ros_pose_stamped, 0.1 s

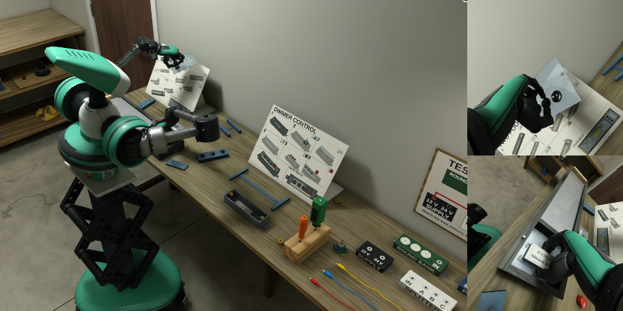R 345 57 920, -1 -16 -99, 0 99 -16, 35, tips 15 21 124, 24 71 125, 6 71 125, -10 43 56, -22 42 51. L 599 278 1166, 35 3 -94, -88 34 -32, 10, tips 17 -29 108, 18 -63 108, 6 -45 63, -10 -43 56, -22 -42 51. Base. Camera -596 -1443 2232, 53 57 -62, 74 -67 2
right_pose: {position: {x: 0.3454, y: 0.0573, z: 0.9200}, orientation: {x: 0.000, y: -0.997, z: 0.078, w: 0.004}}
right_gripper: {position: 0.0351}
right_thumb: {thumb_x: 0.0152, thumb_y: 0.0209, thumb_z: 0.1242}
right_index: {index_x: 0.0235, index_y: 0.0711, index_z: 0.1253}
right_middle: {middle_x: 0.0064, middle_y: 0.0711, middle_z: 0.1253}
right_ring: {ring_x: -0.0102, ring_y: 0.0434, ring_z: 0.0558}
right_little: {little_x: -0.0220, little_y: 0.0419, little_z: 0.0509}
left_pose: {position: {x: 0.5986, y: 0.2785, z: 1.1659}, orientation: {x: -0.566, y: 0.805, z: -0.090, w: 0.155}}
left_gripper: {position: 0.0103}
left_thumb: {thumb_x: 0.0174, thumb_y: -0.0286, thumb_z: 0.1079}
left_index: {index_x: 0.0183, index_y: -0.0629, index_z: 0.1084}
left_middle: {middle_x: 0.0061, middle_y: -0.0448, middle_z: 0.0626}
left_ring: {ring_x: -0.0099, ring_y: -0.0430, ring_z: 0.0559}
left_little: {little_x: -0.0217, little_y: -0.0417, little_z: 0.0507}
base: {forward: 0.0000, left: 0.0000, turn_left: 0.000}

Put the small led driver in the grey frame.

right_pose: {position: {x: 0.3456, y: 0.0573, z: 0.9186}, orientation: {x: 0.000, y: -0.997, z: 0.078, w: 0.004}}
right_gripper: {position: 0.0202}
right_thumb: {thumb_x: 0.0163, thumb_y: 0.0371, thumb_z: 0.1207}
right_index: {index_x: 0.0225, index_y: 0.0618, index_z: 0.1234}
right_middle: {middle_x: 0.0061, middle_y: 0.0627, middle_z: 0.1229}
right_ring: {ring_x: -0.0103, ring_y: 0.0437, ring_z: 0.0555}
right_little: {little_x: -0.0213, little_y: 0.0410, little_z: 0.0515}
left_pose: {position: {x: 0.5985, y: 0.2786, z: 1.1664}, orientation: {x: -0.566, y: 0.805, z: -0.091, w: 0.155}}
left_gripper: {position: 0.0000}
left_thumb: {thumb_x: 0.0211, thumb_y: -0.0537, thumb_z: 0.0928}
left_index: {index_x: 0.0229, index_y: -0.0399, index_z: 0.0916}
left_middle: {middle_x: 0.0061, middle_y: -0.0440, middle_z: 0.0632}
left_ring: {ring_x: -0.0102, ring_y: -0.0426, ring_z: 0.0560}
left_little: {little_x: -0.0210, little_y: -0.0409, little_z: 0.0514}
base: {forward: 0.0000, left: 0.0001, turn_left: 0.000}
